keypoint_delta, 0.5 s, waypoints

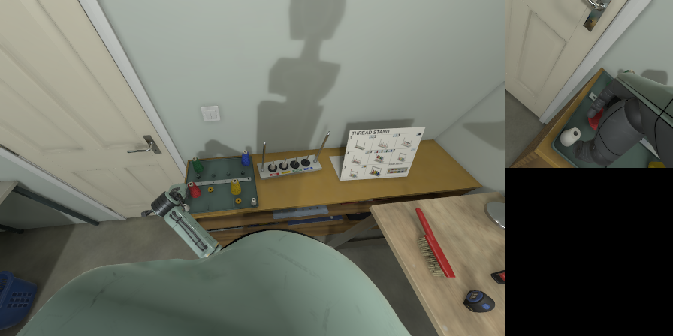R -351 782 361, 1 100 0, -24 0 97, 29, tips 20 23 148, 20 90 150, 8 52 90, -13 48 80. Base. Head 24 54. Camera 865, 0 81 59, 100 0 0

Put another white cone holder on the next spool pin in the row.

R500513500501500496498499505t500501500i499500500m500500500r500500500 B500500500
